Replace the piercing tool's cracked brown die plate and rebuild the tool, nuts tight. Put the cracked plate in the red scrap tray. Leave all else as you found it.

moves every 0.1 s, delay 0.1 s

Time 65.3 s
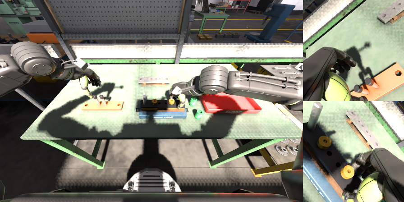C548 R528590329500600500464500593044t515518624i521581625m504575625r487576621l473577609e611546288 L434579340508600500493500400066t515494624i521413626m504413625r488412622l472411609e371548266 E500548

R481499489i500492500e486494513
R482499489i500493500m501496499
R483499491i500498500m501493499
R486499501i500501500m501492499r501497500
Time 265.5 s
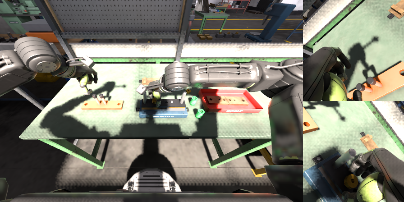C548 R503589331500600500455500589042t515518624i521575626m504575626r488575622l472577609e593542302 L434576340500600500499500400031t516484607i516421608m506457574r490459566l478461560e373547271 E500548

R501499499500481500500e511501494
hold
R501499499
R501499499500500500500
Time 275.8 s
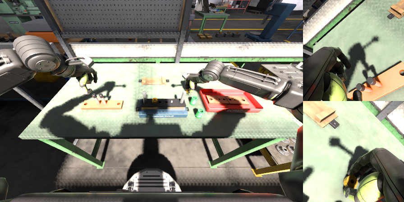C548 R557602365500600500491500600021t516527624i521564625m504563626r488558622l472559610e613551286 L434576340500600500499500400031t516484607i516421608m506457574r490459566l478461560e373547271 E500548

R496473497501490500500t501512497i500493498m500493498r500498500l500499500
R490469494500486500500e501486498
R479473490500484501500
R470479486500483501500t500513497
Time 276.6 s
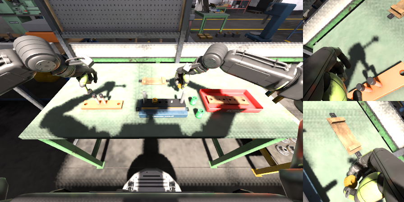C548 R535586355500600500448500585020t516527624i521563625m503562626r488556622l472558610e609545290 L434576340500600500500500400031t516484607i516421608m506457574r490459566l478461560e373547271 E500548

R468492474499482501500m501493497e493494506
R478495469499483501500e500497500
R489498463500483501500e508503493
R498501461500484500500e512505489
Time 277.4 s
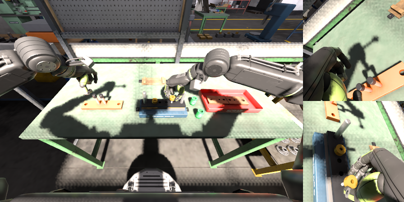C548 R525585332500600501418499557020t516528624i521563625m504562626r488556622l472558610e613546286 L434576340500600500500500400031t516484607i516421608m506457574r490459566l478461560e373547271 E500548

R500500499
hold
hold
R500500498
R500502498500499500500
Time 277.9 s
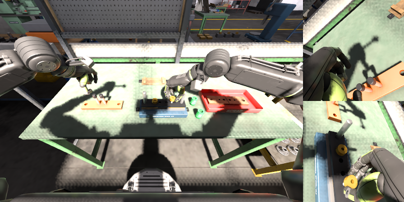C548 R524585332500600500418500557020t516528624i521563625m504562626r488556622l472558610e613546286 L434576340500600500499500400031t516484607i516421608m506457574r490459566l478461560e373547271 E500548

R500504498
R500504499
R500503499
R501503499
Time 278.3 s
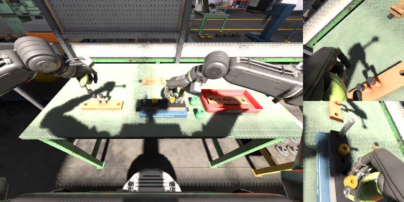C548 R524587332500600500417500557020t516528624i521563625m504562626r488556622l472558610e613547286 L434576340500600500499500400031t516484607i516421608m506457574r490459566l478461560e373547271 E500548

R501503499
R500503499
R500499499
hold
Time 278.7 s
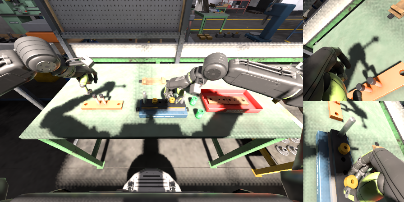C548 R524588332500600500418500557020t516527624i521563625m504561625r488556622l472558610e613547286 L434576340500600500499500400031t516484607i516421608m506457574r490459566l478461560e373547271 E500548

hold
hold
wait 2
R500499499501508500500
R500499499501517500500
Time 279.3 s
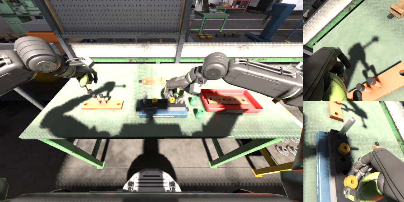C548 R524588332500600500418500558020t516527624i521563625m504562625r488556622l472558610e613547286 L434576340500600500499500400031t516484607i516421608m506457574r490459566l478461560e373547271 E500548

R500499499500520500500
R500499499500521500500
R500500499500527500500
R500499499500534500500
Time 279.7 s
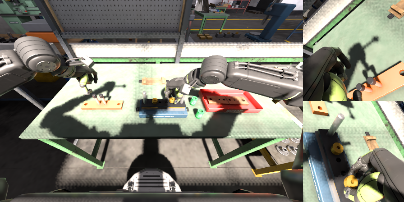C548 R524588332500600500440500580020t515527624i521563625m504562625r488556622l472558610e611545288 L434576340500600500499500400031t516484607i516421608m506457574r490459566l478461560e373547271 E500548

R500499499500538500500e481489517
R500499499500536500500t502514497m501492497
R500499499500523500500
hold
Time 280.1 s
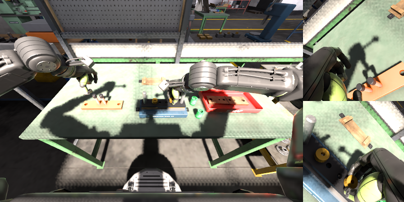C548 R524588332500600500488500599020t515527624i521563625m504562626r488556622l472558610e604542294 L434576340500600500499500400031t516484607i516421608m506457574r490459566l478461560e373547271 E500548

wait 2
R500500498t501507498i500497499m500496498
Rt499500500i500499500m500499500
Rt500498500i500502500m500502500r500502500l500502500
Rt500496500i500504500m500504500r500505500l500505500
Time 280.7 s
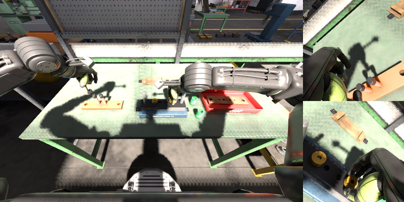C548 R524588332500600500491500600022t514526624i521564625m504563626r488556622l472558610e603542295 L434576340500600500499500400031t516484607i516421608m506457574r490459566l478461560e373547271 E500548

R500499499t501490500i500511500m500512500r500517500l499514500
R500498499500499500500t501492500i500511500m500513499r500514500l500515500
R501498499501493500500t500496500i500506500m500508499r500512500l500513500
R501499499501486500500m500502500r500506500
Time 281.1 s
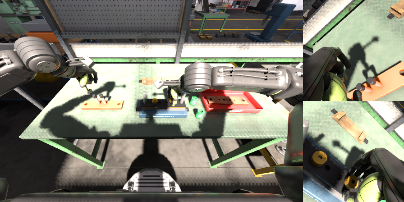C548 R524588332500600500489500599042t515518624i521575625m504575625r488571622l472573610e604542294 L434576340500600500500500400031t516484607i516421608m506457574r490459566l478461560e373547271 E500548

R501500499500482500500t500501500m500499500
R501500499500483500500
R501499499500489500500m500499500
hold
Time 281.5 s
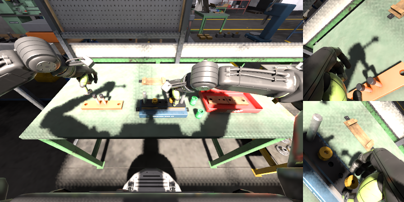C548 R524588332500600501465500594041t515519624i521575625m504575625r488576622l472577610e608544291 L434576340500600500499500400031t516484607i516421608m506457574r490459566l478461560e373547271 E500548

hold
hold
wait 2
R501500498
hold
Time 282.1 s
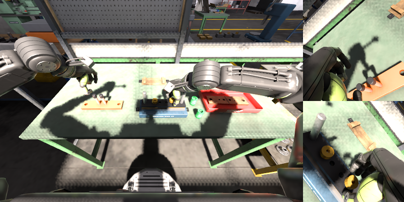C548 R524588331500600500464500593041t515519624i521575625m504575625r488576622l472577610e608544291 L434576340500600500499500400031t516484607i516421608m506457574r490459566l478461560e373547271 E500548

hold
hold
R488499494
R477499488e482494515
R484499484
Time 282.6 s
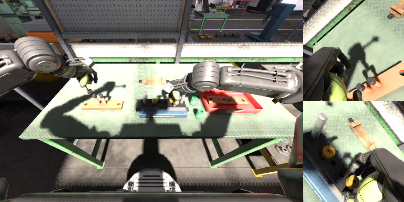C548 R520588330500600500464500593041t515519624i521575625m504575625r488576622l472577610e604543294 L434576340500600500499500400031t516484607i516421608m506457574r490459566l478461560e373547271 E500548

R499498484
R511498491
R517499500
R520500505r500494499
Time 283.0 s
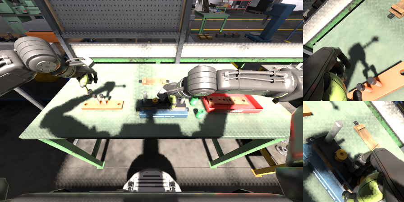C548 R520588325500600501463499593041t515519624i521575625m504575625r488581622l472577610e607543292 L434576340500600500499500400031t516484607i516421608m506457574r490459566l478461560e374547271 E500548

R521500506r499492499
R521501505m499494499r500494499
R518501506m499492499r500499500
R510500511i498495500m500494499r500501500
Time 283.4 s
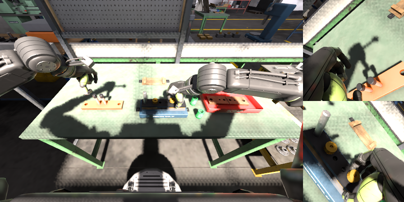C548 R528588328500600501463499593045t515519624i523581626m504576626r487573621l472577610e613544286 L434576340500600500499500400031t516484607i516421608m506457574r490459566l478461560e374547271 E500548

R498500513i498492500m500499500r500502500
R477500502i499495499m500501500e480495519
R463500488500500500500i500499500e471492525
R474499480i500501500
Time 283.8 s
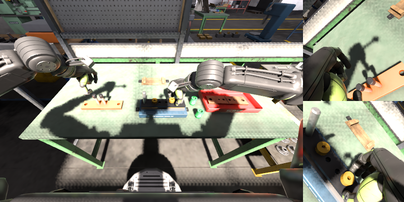C548 R522588331500600500464500593039t515519624i521573625m504574625r487575621l472577610e605543293 L434576340500600500499500400031t516484607i516421608m506457574r490459566l478461560e373547271 E500548

R496498481
R511498490
R517499500
R520500504r500494500
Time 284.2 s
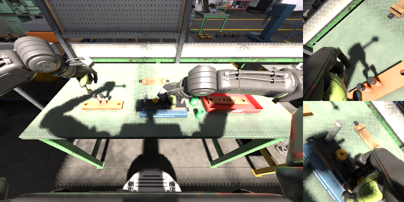C548 R520588326500600501463499593040t515519624i521574626m504575625r488581622l472577610e607543292 L434576340500600500499500400031t516484607i516421608m506457574r490459566l478461560e374547271 E500548

R521500505r500493500
R521501506r500494499
R518501507m500492499r500499500
R511501511m500494498r500501500
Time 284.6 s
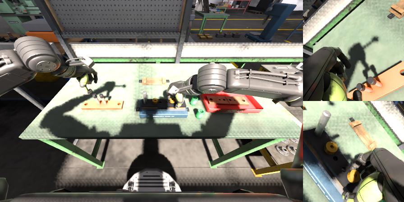C548 R527588328500600501463499593044t515519624i522580626m504576626r488573621l472577610e613544286 L434576340500600500499500400031t516484607i516421608m506457574r490459566l478461560e374547271 E500548

R499500513i499493499m500499500
R477499502m500501500
R462499488i500499500r500501500e470492526
R474499480i500501500
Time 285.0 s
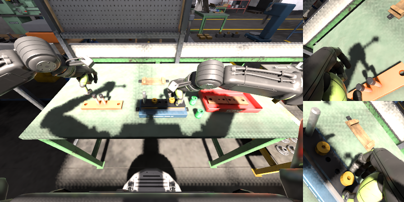C548 R522588331500600500464500593040t515519624i521573625m504574625r488575622l472577610e605543293 L434576340500600500500500400031t516484607i516421608m506457574r490459566l478461560e373547271 E500548

R496499480
R512499489
R518499500
R520500505r499493499
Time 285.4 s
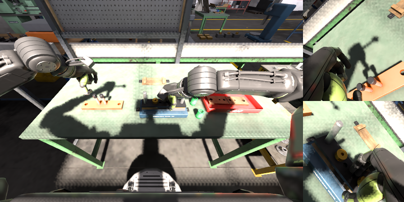C548 R521588325500600501463499593041t515519624i521574625m504575625r488582622l472577610e607543291 L434576340500600500499500400031t516484607i516421608m506457574r490459566l478461560e374547271 E500548

R520500506r499492499
R521500506m499494499r500494499
R519501506m499492499r500499500
R511501511i499495500m500493499r500501500
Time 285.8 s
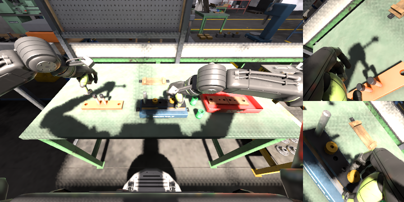C548 R528588328500600501463499593044t515519624i522580626m504576625r487573621l472577610e613544286 L434576340500600500499500400031t516484607i516421608m506457574r490459566l478461560e374547271 E500548

R498500513i499492500m500499500
R477499502m500501500r500502500
R462499488i500499500m500502500e470492526
R474499480i500501500
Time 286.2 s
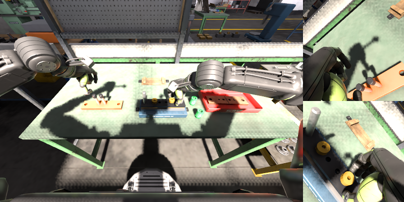C548 R522588331500600500464500593039t515519624i521573626m504574625r487575621l472577610e605543293 L434576340500600500500500400031t516484607i516421608m506457574r490459566l478461560e373547271 E500548

R496499481
R511499490
R518499500
R520500505r500494500
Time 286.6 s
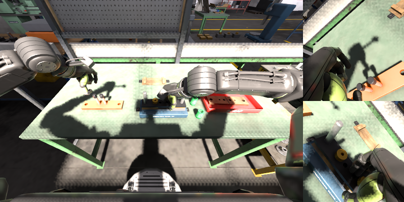C548 R520588326500600501463499593041t515519624i521574626m504575625r488581622l472577610e607543292 L434576340500600500499500400031t516484607i516421608m506457574r490459566l478461560e374547271 E500548

R520500506m500498500r500492500
R521500505m500494500
R519500506m500492499r500499500
R511501511m500493499r500501500
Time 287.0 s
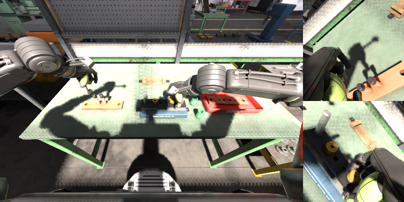C548 R528588328500600501463499593045t515519624i522581626m504577626r487573622l472577610e613545286 L434576340500600500499500400031t516484607i516421608m506457574r490459566l478461560e374547271 E500548

R499501513i499492499m500499499r500502500
R477500502m500501500e480495519
R462499488i500499500m500502500e470492526
R474498480i500501500e480495516
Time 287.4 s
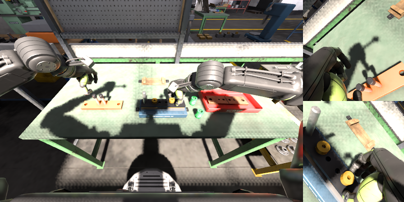C548 R522589331500600500464500593039t515519624i521573625m504574625r487575622l472577610e605543293 L434576340500600500500500400031t516484607i516421608m506457574r490459566l478461560e373547271 E500548

R496498481e500497500
R511499490i500501500
R517500500
R519500504r500494499
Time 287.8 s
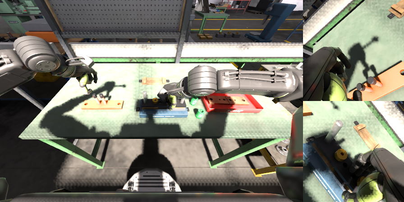C548 R521588326500600501463499593040t515519624i521574625m504575625r488581622l472577610e607542292 L434576340500600500500500400031t516484607i516421608m506457574r490459566l478461560e374547271 E500548

R520500506r500492499
R521500506r500494499
R519500506m499492499r500499500
R511501511m499493499r500501500
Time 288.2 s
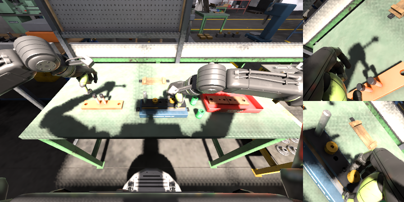C548 R527588328500600501463499593045t515519624i522580626m504577625r488573621l472577610e613544286 L434576340500600500499500400031t516484607i516421608m506457574r490459566l478461560e374547271 E500548

R499501513i499493500m500498500r500502500
R477500502i500495500m500501500
R463499488i500499500
R474498480i500501500
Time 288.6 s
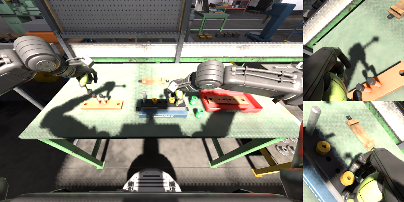C548 R522588331500600500464500593040t515519624i521573626m504574625r487575621l472577610e605544293 L434576340500600500500500400031t516484607i516421608m506457574r490459566l478461560e373547271 E500548

R496498481m500501500e500494500
R511499490
R517500500
R520500504r499494500
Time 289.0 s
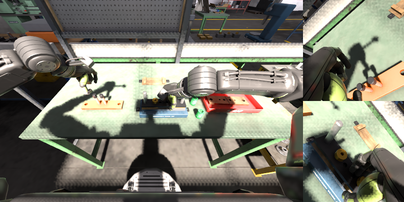C548 R520588326500600501463499593041t515519624i521575626m504575625r488581622l472577610e607543292 L434576340500600500499500400031t516484607i516421608m506457574r490459566l478461560e374547271 E500548

R521500505r500492500
R521501506m499494499
R518501507m500491499r500499500
R511500511i499495499m500493499r500501500
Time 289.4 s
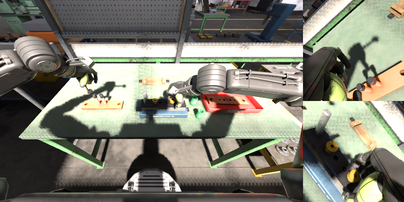C548 R527588328500600501463499593045t515519624i522580626m504577625r488573622l472577610e613544286 L434576340500600500499500400031t516484607i516421608m506457574r490459566l478461560e374547271 E500548

R502500514i499492499m500499500r500502500
R498500511
Ri500499500m500502500
Ri500501500
